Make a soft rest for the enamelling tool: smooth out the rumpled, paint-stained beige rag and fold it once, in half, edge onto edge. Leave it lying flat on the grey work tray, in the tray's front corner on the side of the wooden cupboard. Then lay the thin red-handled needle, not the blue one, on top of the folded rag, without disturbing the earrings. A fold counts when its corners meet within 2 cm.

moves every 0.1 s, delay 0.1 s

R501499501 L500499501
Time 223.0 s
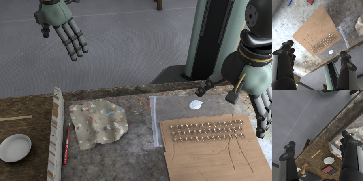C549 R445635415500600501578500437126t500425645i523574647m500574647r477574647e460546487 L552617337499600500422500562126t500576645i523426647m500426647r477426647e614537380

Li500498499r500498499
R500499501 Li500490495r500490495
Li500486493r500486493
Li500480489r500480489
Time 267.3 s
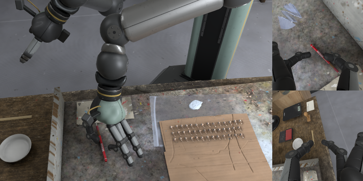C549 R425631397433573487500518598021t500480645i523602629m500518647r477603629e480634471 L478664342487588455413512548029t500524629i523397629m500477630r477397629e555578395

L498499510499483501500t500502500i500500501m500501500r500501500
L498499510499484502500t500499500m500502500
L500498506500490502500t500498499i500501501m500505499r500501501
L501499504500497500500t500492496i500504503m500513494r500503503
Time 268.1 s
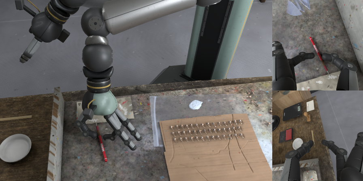C549 R425631397433574487500518598021t500480645i523602629m500518647r477603629e480634471 L476663346497588452404511525021t500521628i523400632m500482630r477398629e546584406

L503499502i500497498
L504499502i500498498
Li500496497
Li500498498
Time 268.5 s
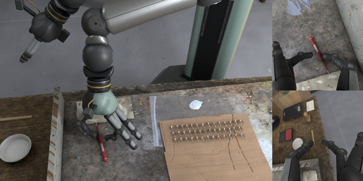C549 R425631397433574487500518598021t500480645i523602629m500518647r477603629e480634471 L477664347497588452404511525023t500522629i523399631m500480631r477397629e547583405

hold
hold
L502505500i500497497
L503511499
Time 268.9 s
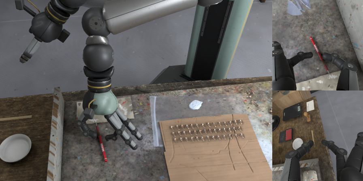C549 R425631397433574487500518598021t500480645i523602629m500518647r477603629e480634471 L477664347497588452404511525024t500522629i523400632m500480631r477397629e546584405

L503512500
L502508501
L502503501i500497497
hold
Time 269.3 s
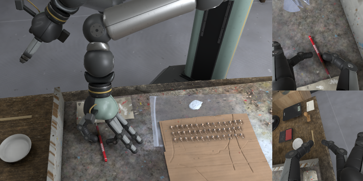C549 R425631397433574487500518598021t500480645i523602629m500518647r477603629e480634471 L477668346497588452404511525023t500522629i523399631m500480631r477397629e546587406

hold
L503501501
L503503502
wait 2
Lt500499501i500498498m500502500
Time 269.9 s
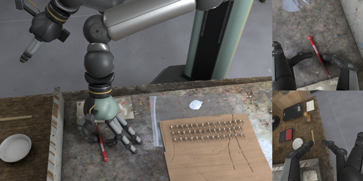C549 R425631397433574487500518598021t500480645i523602629m500518647r477603629e480634471 L476668346497588452404510525023t500521628i523400631m500480631r477397629e546587406

Lt500496501m500505500
hold
Lm500505500
L504502501t500497501m500505500
Lm500505500
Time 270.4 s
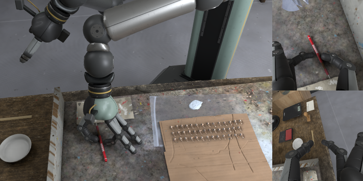C549 R425631397433574487500518598021t500480645i523602629m500518647r477603629e480634471 L476668346497588452404510525014t500518628i523400632m500486631r477397629e546587406

Lt500497501m500505500
Lt500497501m500505500
Lt500496501m500505500
Lm500499500
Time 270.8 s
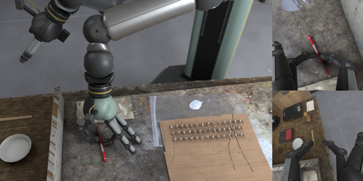C549 R425631397433574487500518598021t500480645i523602629m500518647r477603629e480634471 L476668346497588452404510525006t500515629i523400632m500491631r477397629e546587406

L504502501500500500500t500500499m500502499
Lt500499498i500500499m500506496r500503503
Li500503503r500506505
Lt500498499i500505504m500506498r500507506
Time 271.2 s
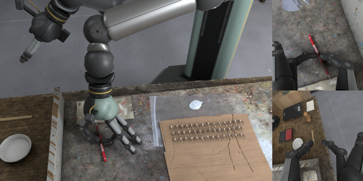C549 R425631397433574487500518598021t500480645i523602629m500518647r477603629e480634471 L477669346497588452404510525004t500514628i523402633m500492630r477399630e546587406

Li500504503m500503499r500506505
Li500504503m500502500r500506505
Lt500497499i500504503
hold
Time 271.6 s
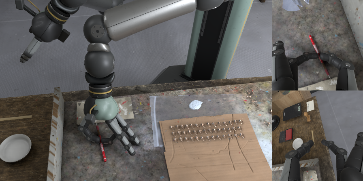C549 R425631397433574487500518598021t500480645i523602629m500518647r477603629e480634471 L477669346497588452404510525003t500515628i523407637m500494629r477403634e546587406

L503500500
L503497499
L503494497
L503492497t500497499i500499499m500502501r500504503
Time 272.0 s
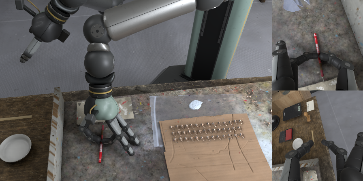C549 R425631397433574487500518598021t500480645i523602629m500518647r477603629e480634471 L477668346497588452404511525001t500513628i523409639m500494629r477406636e546586406

L503491497t500498499i500498498m500501501r500501500
L503490498i500496497r500499499
L503488500t500498499i500499499m500502499r500497498
L502488502i500501501m500503499r500495496
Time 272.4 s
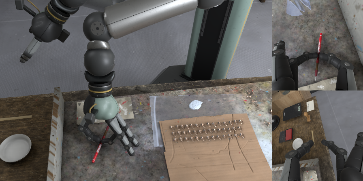C549 R425631397433574487500518598021t500480645i523602629m500518647r477603629e480634471 L477664344497588452404510525001t500512628i523407637m500494631r477410639e547584404

L502491503i500501501
Lt500498500
L503499501i500498498r500496497
Li500497497m500504498
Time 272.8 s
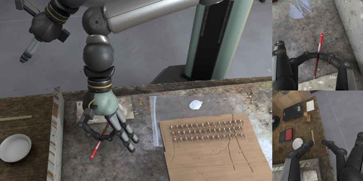C549 R425631397433574487500518598021t500480645i523602629m500518647r477603629e480634471 L477662345497588452404510525001t500512628i523408638m500494631r477409638e547582404

hold
Li500502501
L503497505500504500500
L502492512500512499500e518486478
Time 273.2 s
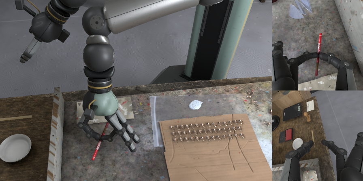C549 R425631397433574487500518598021t500480645i523602629m500518647r477603629e480634471 L477662345497588452404510526000t500512629i523407636m500494631r477406637e548581402

L501488516500519500500e524481471
L501489520500522500500e527480473
L501491522500524500500e525483477
L500495523500525499500t500497498i500501501
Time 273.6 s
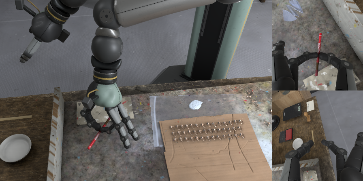C549 R425631396433573487500518598021t500480645i523602629m500518647r477603629e480634471 L477658352484587454415512551000t500512629i523409638m500494631r477406636e560571390

L500498521500525499500i500502502m500505497r500499499
L500500521499525500500t500496498i500504502r500500499
L501501521499525500500m500506496r500501500
L500501524500525500500i500503502
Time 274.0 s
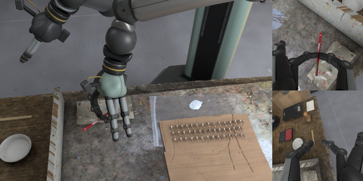C549 R425631397433574487500518598021t500480645i523602629m500518647r477603629e480634471 L476657362469587462440513579000t500512629i523412640m500494631r477408638e569567384

L500502524500523499500i500504502r500499499
L500508524500520500500
L499512521501515500500
L500509513501509500500m500505497
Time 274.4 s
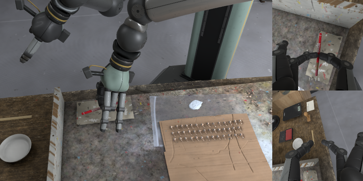C549 R425631397433573487500518598021t500480645i523602629m500518647r477603629e480634471 L476660372459587473468514594000t500512629i523416642m500494631r477413641e573567381

Lt500498499i500498499m500504498r500494496
Li500496498r500493495
Li500495497r500493495
Li500495497m500504497r500495496
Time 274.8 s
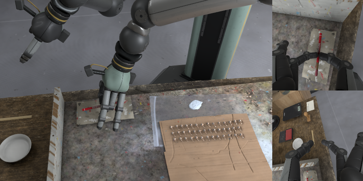C549 R425631396433573487500518598021t500480645i523602629m500518647r477603629e480634471 L475661374458587476473514595000t500512629i523414641m500494632r477409639e574567380

hold
L500500500
L499500500
hold
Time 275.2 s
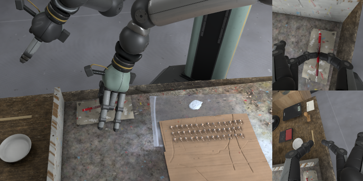C549 R425631396433573487500518598021t500480645i523602629m500518647r477603629e480634471 L475662374458587476473514595000t500512629i523411639m500494631r477409638e573567381

hold
hold
L501504500500504500500
L501509499501507500500
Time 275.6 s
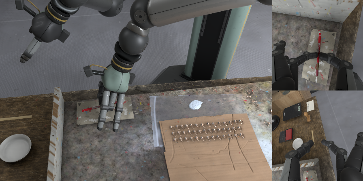C549 R425631397433573487500518598021t500480645i523602629m500518647r477603629e480634471 L475662374457587477476514596000t500512629i523410639m500494631r477409638e573568380

L501510499501505501500
L501507499500502501500
hold
hold
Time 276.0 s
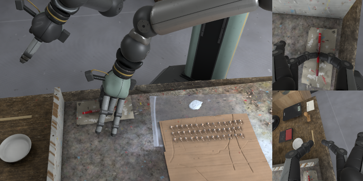C549 R425631396433573487500518598021t500480645i523602629m500518647r477603629e480634471 L475666373456587479480513597000t500512629i523410639m500494631r477409638e574570379

L500499501
hold
Li500499500m500503498
Lt500499500m500501500r500499499
Lt500501500i500501500m500499500r500499500
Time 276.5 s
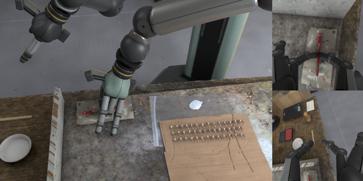C549 R425631396433574487500518598021t500480645i523602629m500518647r477603629e480634471 L475666373456587479480513597001t500512629i523409638m500494631r477409638e574570379

hold
Lt500502500m500498500
Lt500504500i500494496m500494500r500494496
Lt500507500i500492495m500491500r500492494
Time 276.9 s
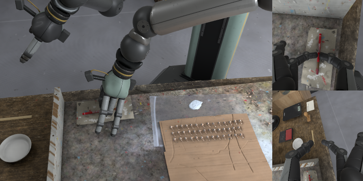C549 R425631396433573487500518598021t500480645i523602629m500518647r477603629e480634471 L475666373456587479480513597003t500513629i523411639m500493631r477409638e574570379

Lt500507500i500492495m500491499r500491493
Lt500504500i500493495
Lt500501500i500494495r500496496
hold
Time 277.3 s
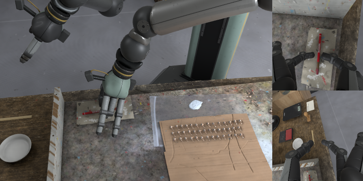C549 R425631396433573487500518598021t500480645i523602629m500518647r477603629e480634471 L475666373456587479480513597018t500520629i523401632m500484630r477400631e574570379

Lr500498498
Li500498499r500496496
Lr500496496
hold
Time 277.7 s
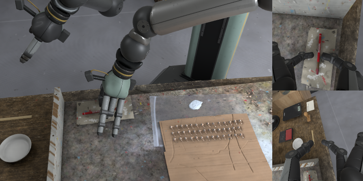C549 R425631396433573487500518598021t500480645i523602629m500518647r477603629e480634471 L475666373456587479480513597018t500519629i523397629m500483630r477401632e574570379

hold
Li500499499
hold
L501498501
L501490501r500496496
L501480500
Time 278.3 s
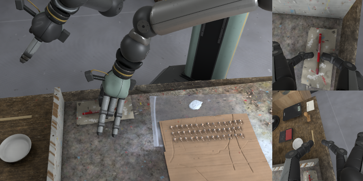C549 R425631396433574487500518598021t500480645i523602629m500518647r477603629e480634471 L475666373456587479480513597018t500519629i523399631m500483630r477401633e574569379

L503469499
L506460497
L509456494r500496496
L512455491
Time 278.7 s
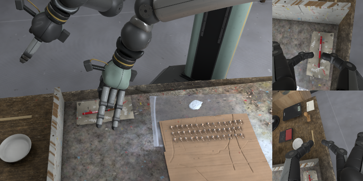C549 R425631397433573487500518598021t500480645i523602629m500518647r477603629e480634471 L476651372455587479480513597018t500519629i523399631m500483630r477402633e579560379

L516457489
L520458486
L524461483r500496496
L524467483
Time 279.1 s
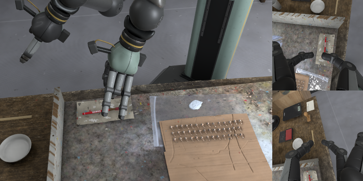C549 R425631396433574487500518598021t500480645i523602629m500518647r477603629e480634471 L484633366455587479480513597018t500519629i523399631m500483630r477402633e590551378

L516480489
Lr500494494
L500499500
hold
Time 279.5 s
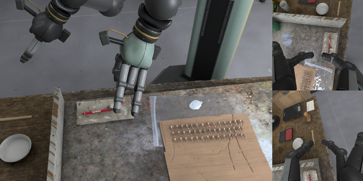C549 R425631396433573487500518598021t500480645i523602629m500518647r477603629e480634471 L489626362455587479480513597018t500519629i523399631m500483630r477402633e595548377

Lr500496496
hold
hold
hold
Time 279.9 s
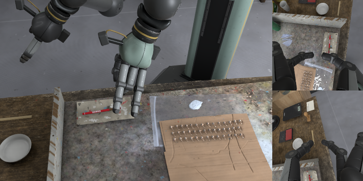C549 R425631396433573487500518598021t500480645i523602629m500518647r477603629e480634471 L489626362456587479480513597018t500519629i523399631m500483630r477401633e594548377

hold
Lr500496496
hold
hold
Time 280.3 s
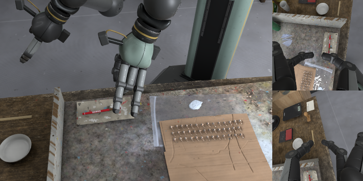C549 R425631396433573487500518598021t500480645i523602629m500518647r477603629e480634471 L489626362456587479480513597018t500519629i523399631m500483630r477402633e594548377

hold
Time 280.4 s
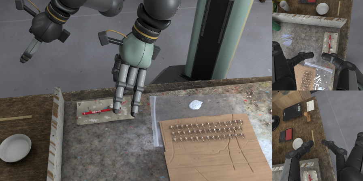C549 R425631396433573487500518598021t500480645i523602629m500518647r477603629e480634471 L489626362456587479480513597018t500519629i523399631m500483630r477402633e594548377

Lr500496496
hold
hold
hold
Lr500496496
hold
hold
hold
Lr500496496
hold
hold
hold
Lr500496496
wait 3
Lr500496497
hold
hold
Lr500496496
done
